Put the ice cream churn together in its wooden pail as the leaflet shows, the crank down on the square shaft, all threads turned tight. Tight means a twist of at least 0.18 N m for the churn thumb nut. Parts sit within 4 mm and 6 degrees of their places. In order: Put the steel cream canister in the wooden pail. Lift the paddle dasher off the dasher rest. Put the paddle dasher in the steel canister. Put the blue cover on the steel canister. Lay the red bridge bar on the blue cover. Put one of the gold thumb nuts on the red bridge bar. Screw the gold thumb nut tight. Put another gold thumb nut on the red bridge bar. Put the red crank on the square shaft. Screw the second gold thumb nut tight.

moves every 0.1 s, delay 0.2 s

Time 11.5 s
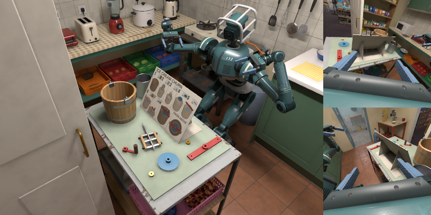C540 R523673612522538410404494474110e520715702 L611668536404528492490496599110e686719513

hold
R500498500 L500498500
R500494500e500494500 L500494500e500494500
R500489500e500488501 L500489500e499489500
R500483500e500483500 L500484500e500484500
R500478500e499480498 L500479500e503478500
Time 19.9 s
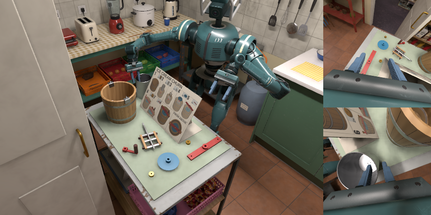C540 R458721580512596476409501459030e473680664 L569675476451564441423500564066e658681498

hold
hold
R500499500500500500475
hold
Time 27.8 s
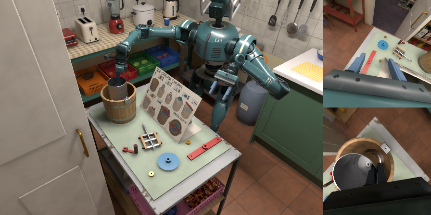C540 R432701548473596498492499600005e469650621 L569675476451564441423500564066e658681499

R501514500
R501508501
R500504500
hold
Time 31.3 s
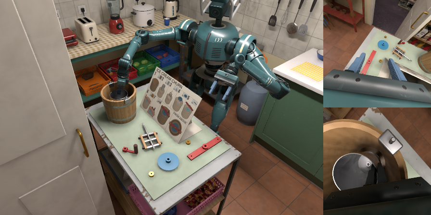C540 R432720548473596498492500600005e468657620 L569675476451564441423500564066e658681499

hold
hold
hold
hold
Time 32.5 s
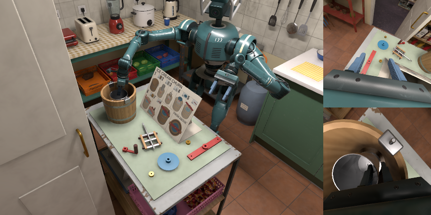C540 R432720548473596498492500600024e468657620 L569675476451564441423500564066e658681499

R501479500
R501470500500499500504
R503466502500497502500
R507467504500495504510
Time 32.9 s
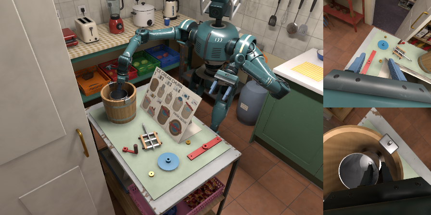C540 R432712548473596498492500600027e468653621 L569675476451564441423500564066e658681499

R512472506499491507500
R515477508499489509511
R518481509498487509500
R519483509497486509512
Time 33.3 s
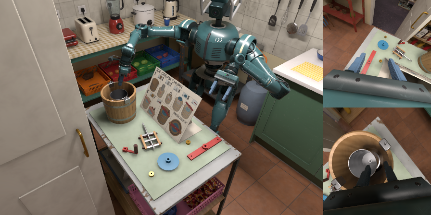C540 R436700550466594494482500598042e467649626 L569675476451564441423500564066e658681499

R519484509497486510500
R520484509496486510508
R520484509496486509500
R520483508495486509500
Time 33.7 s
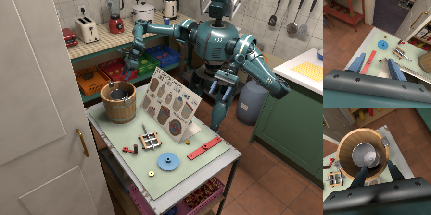C540 R444693554455587481461500592062e466646638 L569675476451564441423500564066e658681499

R520484508494486509500
R521483508494486509500
R521483508494486508500
R521484508494486508500e505501527
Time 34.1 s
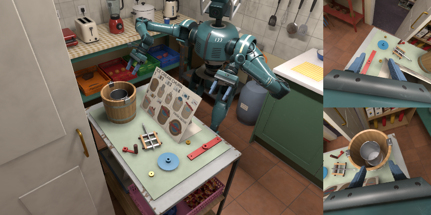C540 R453685557449578464442500582064e467646650 L569675476451564441423500564066e658681499

R519485508494487507500e506501526
R516487506494489505500
R511491504496492503500
R507495502498496502500
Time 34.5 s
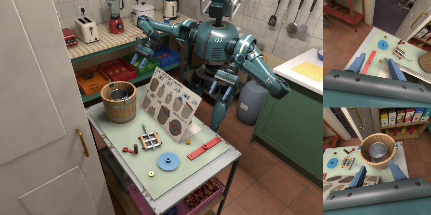C540 R462678561450568446427500568064e469647661 L569675476451564441423500564066e658681499

R503498501499498501500
hold
R500500500
hold
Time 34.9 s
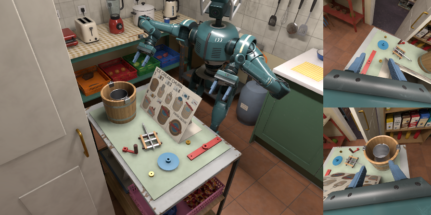C540 R465676562451565441423500564064e470648666 L569675476451564441423500564066e658681499

hold
B499502496
B498505490
B496509482
B495512475
B494515468
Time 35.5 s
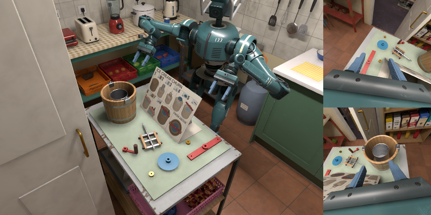C540 R465676564450565442424500565064e474648669 L567675476450564442424500565066e657681496

B493519462
B491522455
B490525449
B489528443
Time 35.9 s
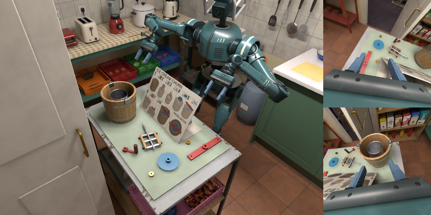C540 R467676574445565447430500572064e484648677 L561675477445564447430500572066e653681490

B489530439
B488532435
B487535431
B487536427
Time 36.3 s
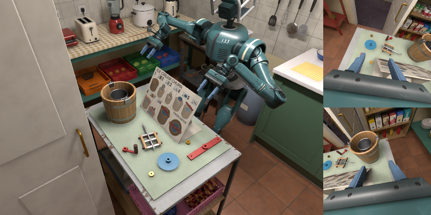C540 R475676591437565457443500582064e509648690 L551675480437564457444500583066e643681477

B487537424
B487539422
B486540421
B486539420
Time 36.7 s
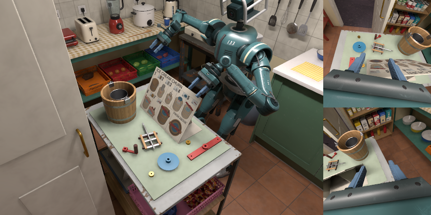C540 R490676615428565474466500594064e553648702 L536675488428564474466500594066e622681461

B486539421
B486539421
B486539422
B487537424
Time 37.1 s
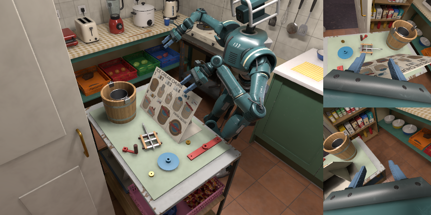C540 R508676631424565490487500599064e583648704 L526675497424564490487500599066e607681453

B487536428
B487534431
B488532434
B489530439
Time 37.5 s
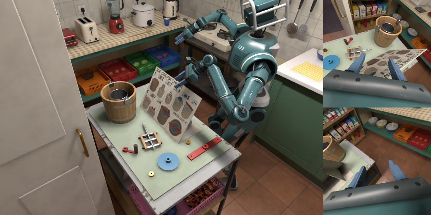C540 R530676644424565508510500599064e620648697 L517675510424564508510500599066e585681448

B490528444
B490525449
B491522455
B493518462
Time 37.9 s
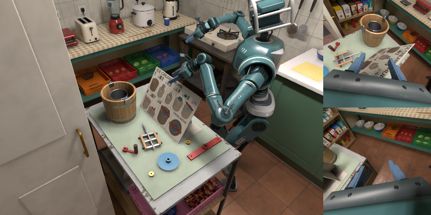C540 R551676650427565522529500596064e649648686 L512675521427564522529500596066e567681448

B494515469
B495512476
B496509482
B498505489
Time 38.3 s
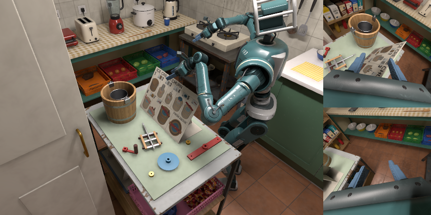C540 R565676653430565531541500591064e668648674 L510675530430564532541500591066e555681450

hold
hold
hold
hold
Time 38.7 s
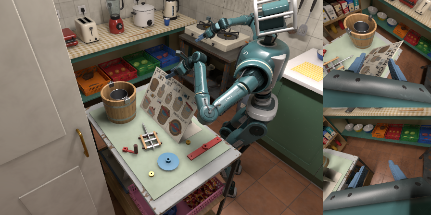C540 R568676653431565533543500590064e671648672 L509675531431564534544500590066e553681450

L498503496500501500500
L495508490500503500500
L490515482500506499500
L487522475499509498500
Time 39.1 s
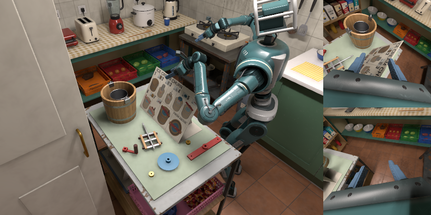C540 R568676653431565533543500590064e671648672 L509676531431564534544500590066e554681449

L484527469499511499500
L482529465500512499500
L482529465500513498500
L482529466499513499500e522442484
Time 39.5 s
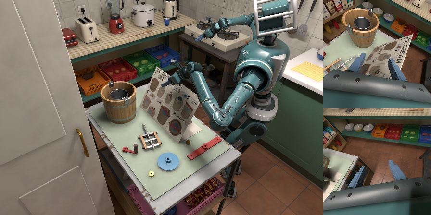C540 R568676653431565533543500590064e671648672 L503685520437566541555500583066e567674433

L480529464499512499500
L479528462500512500500
L480530463499512500500
L481530463499512500500
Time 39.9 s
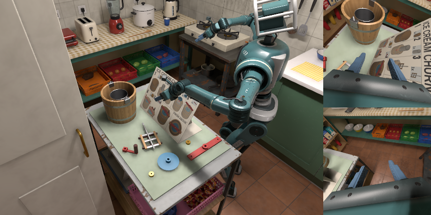C540 R568676653431565533543500590064e671648672 L495698504448568551570500571066e577651424

L482530464499513499500
L482530465499513499500
L484534469498513500500
L487537474498513500500
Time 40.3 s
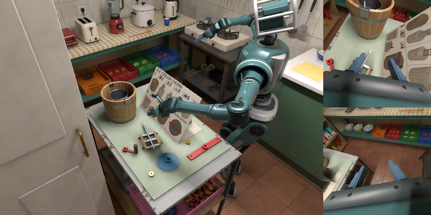C540 R568676653431565533543500590064e671648672 L486713485461570560583499555066e574661426

L492535483498511500500
L496531491498508500500
L498522496499505500500
L499514499499503500500
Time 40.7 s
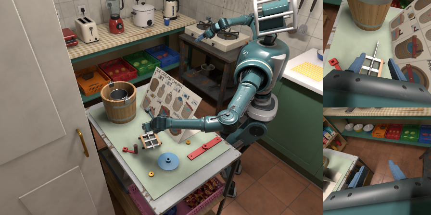C540 R568676653431565533543500590064e671648672 L481728475473571564592499540066e569676432

L500508500499502500500
L500504500
hold
hold
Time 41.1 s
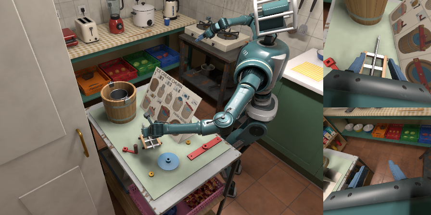C540 R568676653431565533543500590064e671648672 L481734475476572565594500535066e567680434

hold
L499502502500500500497
L497505506500500500488
L495509512
L494512516499500500490
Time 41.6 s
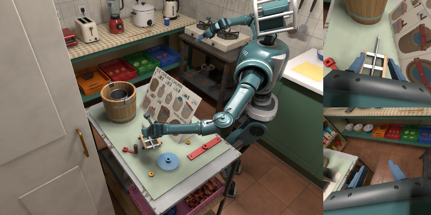C540 R568676653431565533543500590064e671648672 L481735476476572565594500535058e567681435

L493514519
L492515519499500501493
L493515516
L494514513500500500496
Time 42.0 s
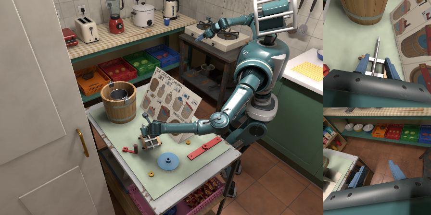C540 R568676653431565533543500590064e671648672 L478739482476573564594500535044e564684439

L496513510
L497512508
L498511506
L498510505500500500496
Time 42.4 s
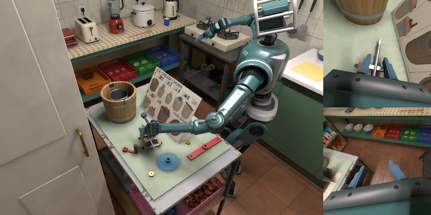C540 R568676653431565533543500590064e671648672 L476746488476573564594500535034e561689444

L499508505
L499505503
hold
hold
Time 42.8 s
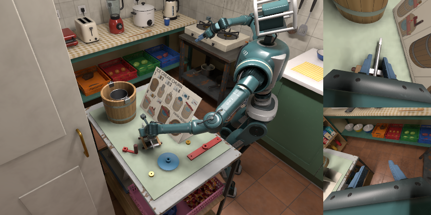C540 R568676653431565533543500590064e671648672 L475750490476573564594500535030e560691447

L500500500500500500470
hold
hold
hold
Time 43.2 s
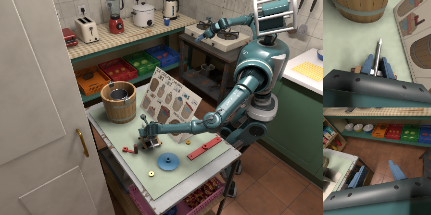C540 R568676653431565533543500590064e671648672 L475751490476573564594500535017e560691448

hold
hold
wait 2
R499499498500498500500 L500496500
R498498495500495500492 L500490500
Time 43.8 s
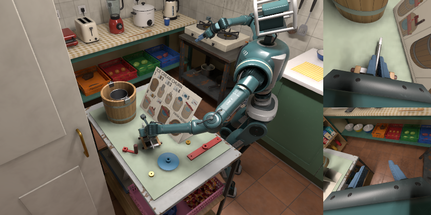C540 R568676653431565533543500590064e671648672 L475751490476573564594500535009e560691448

R496496490500492499500 L500481499
R495494485500488499483 L500472499500501500500
R493492482500484499500 L500462500500503500500
R493492480499483499493 L500454500500504500500
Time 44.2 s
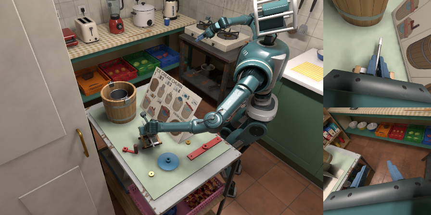C540 R567675650429565527535499594052e671648672 L475745490476573564594500535009e560690446

R493492479499482499500 L501449500499504500500
R493491479500482499497 L501447500500505500500
R493491479500482499500 L501446500500506500500
R493492478500482499500 L501447501500506500500
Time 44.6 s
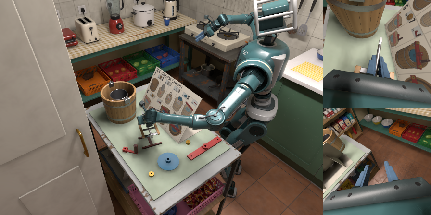C540 R563671640426567504506500600038e669647672 L475722490480573566596500529009e560680441

R493493479500482499500 L503450506500505500500
R494492479500482499500e490493499 L506454513500505500500
R494492479500482499500 L510461523500506500500
R494491479500482499500 L513467533500506500500
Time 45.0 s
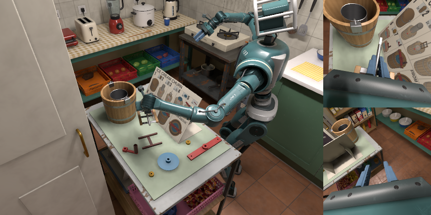C540 R560668631428568487482500598038e666646672 L476702492485572567598500522009e557675442

R494492480501482498500 L516472540500506500500
R495492480501482499500 L518475543500506500500
R495492479501482499500 L518477545500506500500
R495492480501482499500 L519478546500506500500
